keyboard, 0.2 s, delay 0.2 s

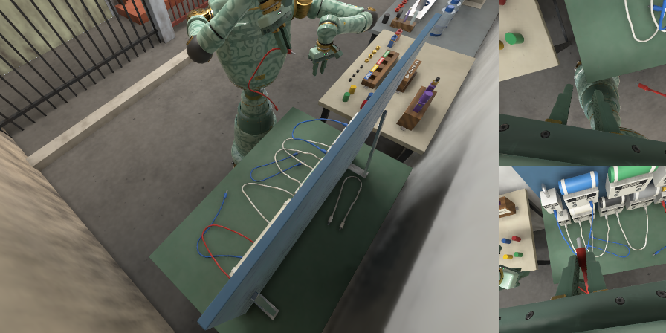R 96 488 756, 39 86 -32, -63 0 -77, 13. L 287 753 966, 0 100 -1, -92 0 -38, 30. Base. Camera 1859, -5 86 51, 100 6 0

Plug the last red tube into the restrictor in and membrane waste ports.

R> x13
